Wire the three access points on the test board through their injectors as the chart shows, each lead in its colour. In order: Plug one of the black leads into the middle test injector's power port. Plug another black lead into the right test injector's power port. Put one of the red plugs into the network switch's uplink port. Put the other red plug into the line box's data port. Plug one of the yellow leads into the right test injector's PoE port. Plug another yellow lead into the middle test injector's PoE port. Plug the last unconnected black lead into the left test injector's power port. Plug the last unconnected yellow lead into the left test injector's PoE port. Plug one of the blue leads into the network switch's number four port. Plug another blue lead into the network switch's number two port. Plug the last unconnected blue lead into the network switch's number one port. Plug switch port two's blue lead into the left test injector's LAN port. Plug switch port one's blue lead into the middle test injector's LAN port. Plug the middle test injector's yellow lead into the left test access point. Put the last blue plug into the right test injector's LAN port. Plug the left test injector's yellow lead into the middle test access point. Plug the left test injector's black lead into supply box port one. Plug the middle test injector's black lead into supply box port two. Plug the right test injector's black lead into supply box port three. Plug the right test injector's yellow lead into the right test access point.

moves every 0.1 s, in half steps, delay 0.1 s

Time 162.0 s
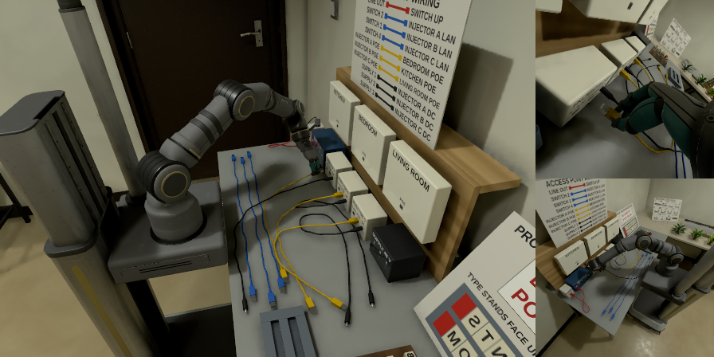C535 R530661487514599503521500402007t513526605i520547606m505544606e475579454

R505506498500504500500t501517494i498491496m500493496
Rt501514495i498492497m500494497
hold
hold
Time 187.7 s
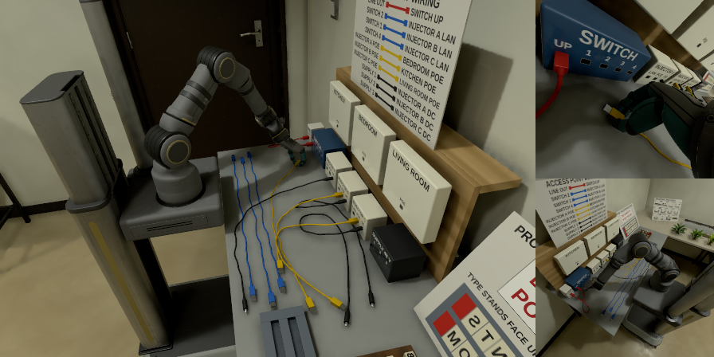C535 R517670518508599512583500444011t513526604i520549606m505550605e461564484

R501488498500502500500t502516494i498491496m500493497
R499476497500504500500t502517494i498491497
R500464496500506500500m499492497
R503450486500514500500
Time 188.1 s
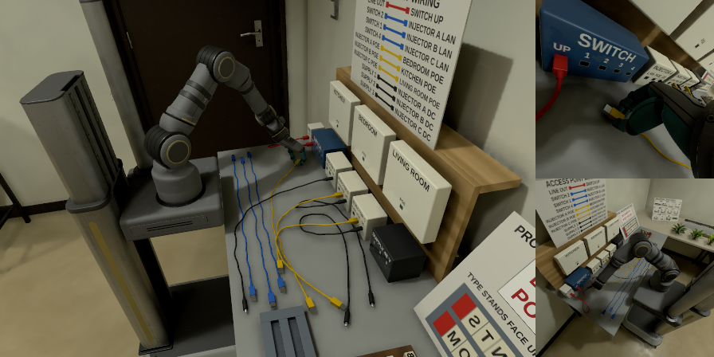C535 R517668518508599512582500443010t512527604i520549605m506550604e460563484

R508440474500522500500
R512436458500532500500
R516440443500540500500
R522454425500546500500
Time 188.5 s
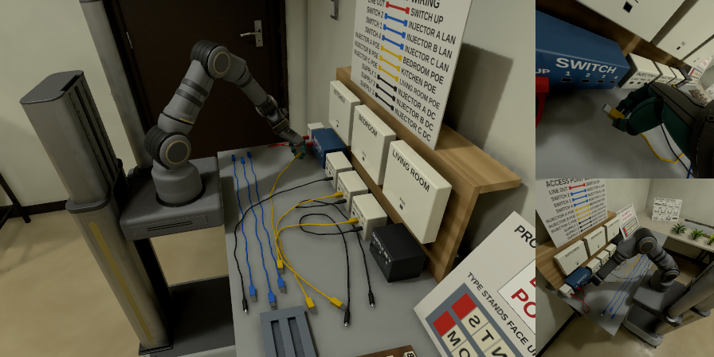C535 R518658514510599511575500433010t512527604i520549606m505550605e458558479

R525470415499548502500
R526490409499548502500
R528504410497548501500
R526516421498546499500
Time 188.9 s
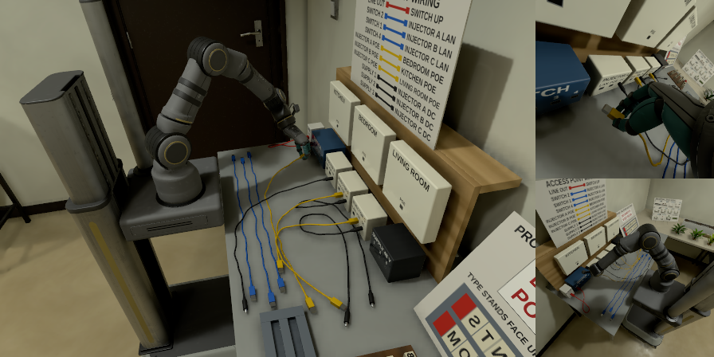C535 R522652500512599508552500415010t512527604i520549606m505550605e458556475

R526526437498540499500
R527532460500532500500e538530501
R528536479500524500500
R526534494500518500500
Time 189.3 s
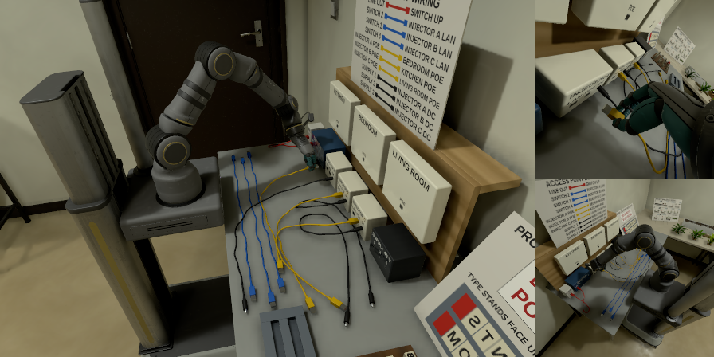C535 R527656488514599504528500404010t512527604i520549606m505550605e463559474

R522530501500512500500
R517520503500508500500
R511512501
R505506498501502498500
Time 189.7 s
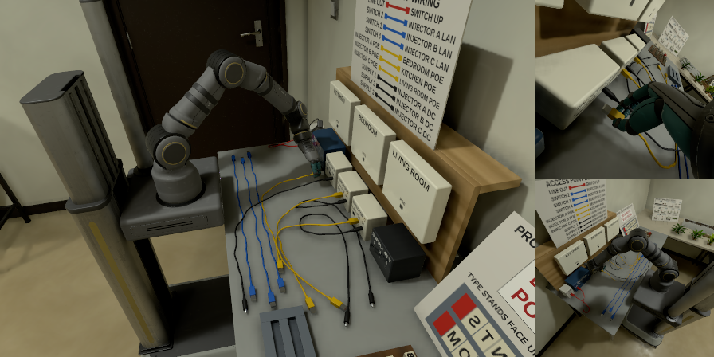C535 R531662487513599502519500402010t512527604i520549606m505550605e469565476

R503502499
hold
hold
hold
R501498498500502500500t501514496i499492497m500494498
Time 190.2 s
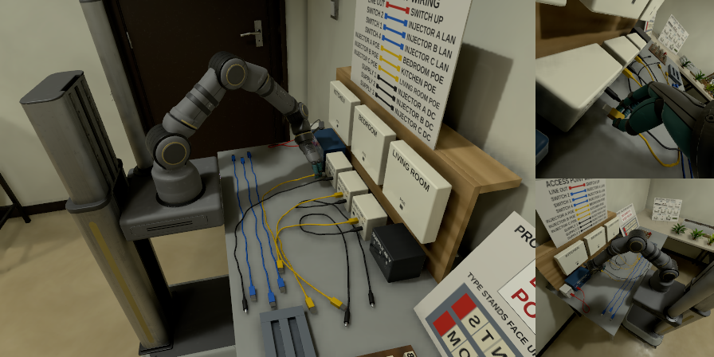C535 R532663488514599502518500402010t512527604i520549606m505550605e469566477

R505500498502506501500t501512496i499493497m500495498
R510500499502510501500t501510497i499494498m500496498
R512500500502510501500i499495498
R512500500500508500500t501509497
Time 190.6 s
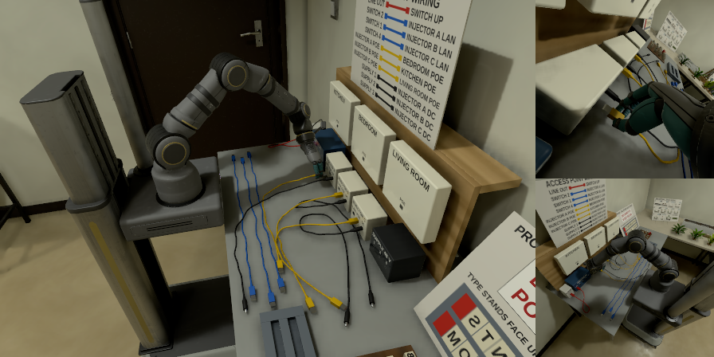C535 R533663488514599502514500401010t512527604i520549605m505550605e470567477

R512498500t501508498m500496499
R512498500501502498500
R509500500i500495499
R509500500i500496499
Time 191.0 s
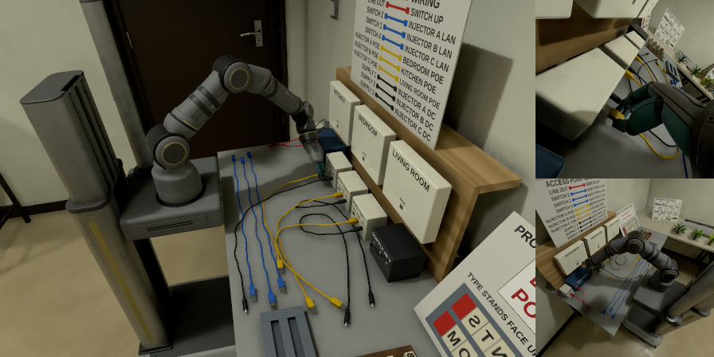C535 R535663488514599502511501401011t512526604i520549605m506550605e471569477

R509500500
R509498500t501508498
R507498499m499497498
R507498499
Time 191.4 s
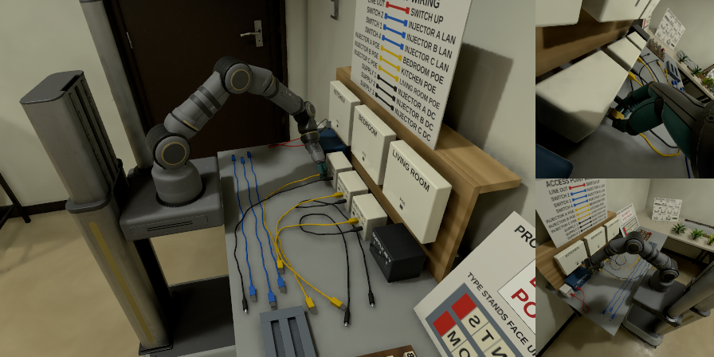C535 R536663488515599502511501401011t512526604i521549606m506550605e472570477

R507500499
R507500499
R509500500
hold
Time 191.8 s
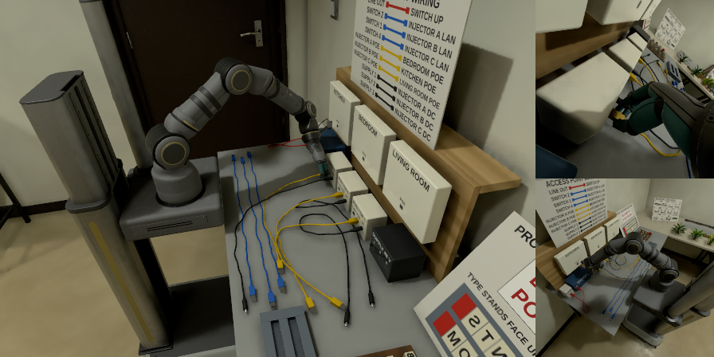C535 R537663488515599502511501401011t511526604i521549606m505550605e472570477

R498500499
hold
Rt504508498
hold
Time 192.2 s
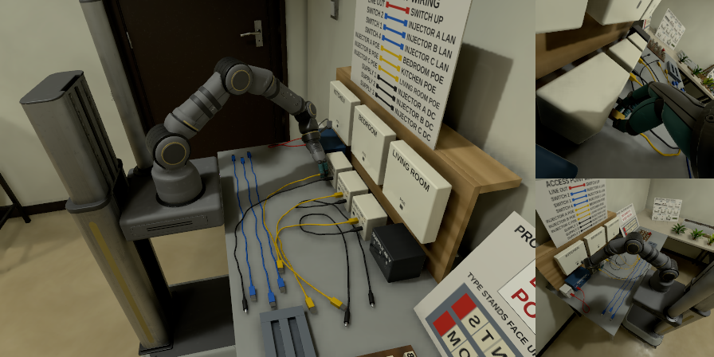C535 R537663488515599502512501401011t511526604i521549606m505550605e472570477

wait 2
Rt503518494i498491497m500492497
R502500501t505531485i496484493m499485493
Rt507540475i495479489m499481489
hold
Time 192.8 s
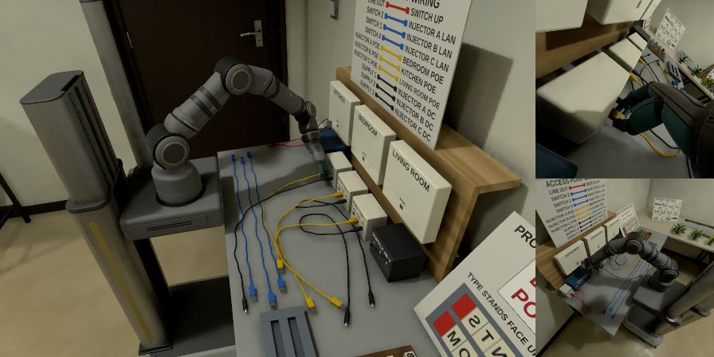C535 R537663488515599502512501401009t512527604i520548605m504549605e472570477

R500500500i496478488m501481489
hold
R502500501i495478489
R506500501
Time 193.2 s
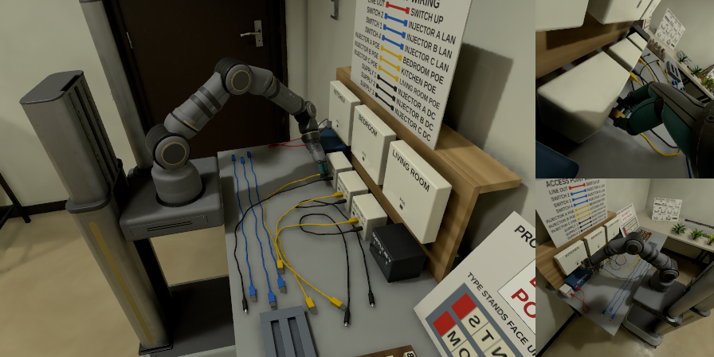C535 R537663488515599502511501401008t512529604i521548605m505549605e472570477

R510500503
R511500504
R513498505
R513498505
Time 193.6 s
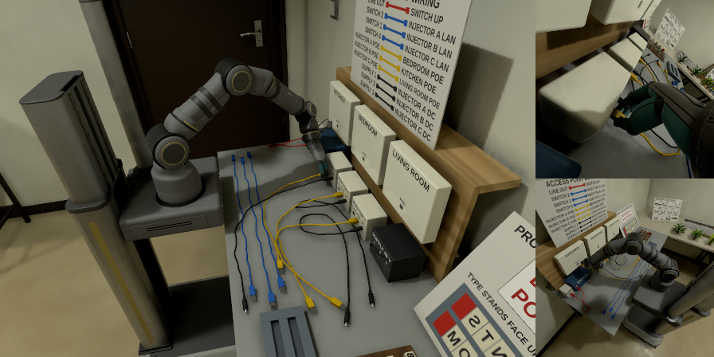C535 R537663489514599502511500401008t511529603i520549606m505550605e473571478

R513500505
R515500506
R514500508t509537477i495477488m498479488
R516500509
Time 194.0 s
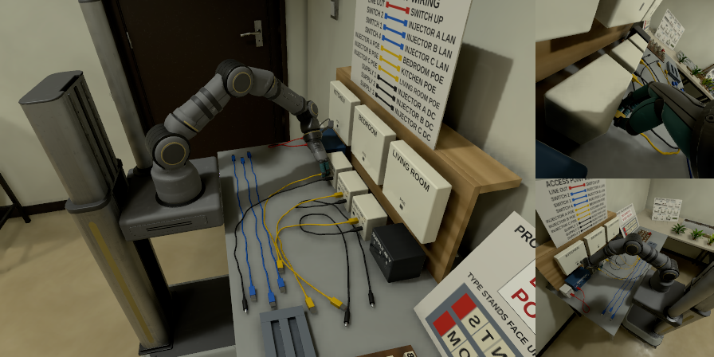C535 R538663489514599502511500401008t511529603i520549606m505550605e473572478

R517500510
R520500509t507538476m498480488
R517500510
R517500510
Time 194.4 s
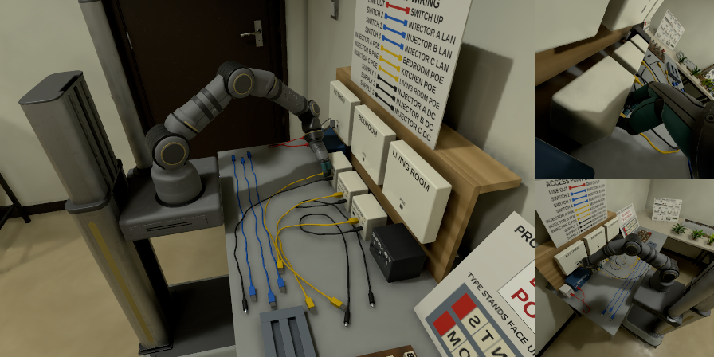C535 R540663489514599502511500401008t511529603i520549606m506550605e474573478

R517500510
hold
hold
R515500511
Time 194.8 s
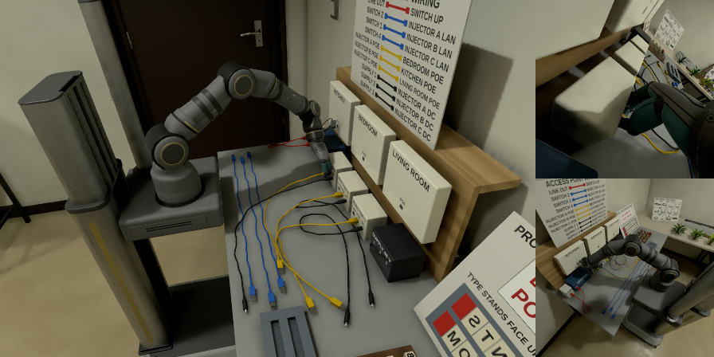C535 R540663489514599501510500401008t509530603i520549606m505550605e474574478

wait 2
R509500508
R504500505
R499500502
R497500501
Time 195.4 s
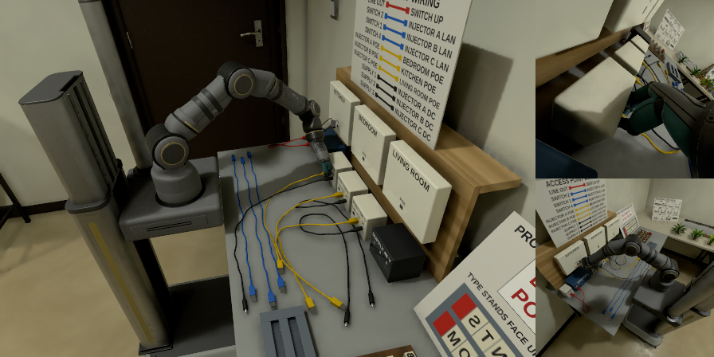C535 R540663489514599502511500401008t509530603i520549606m506550605e474574478

R497500501
hold
hold
R498500499
hold
